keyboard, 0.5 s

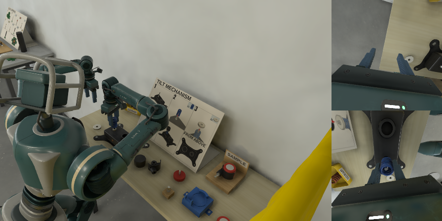R -219 821 1035, 0 100 0, -50 0 -87, 32. L -375 819 1237, -1 100 -1, 71 0 -71, 61. Base. Camera 926, 3 58 81, 100 -5 0

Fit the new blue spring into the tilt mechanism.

R> f26 s1 x32
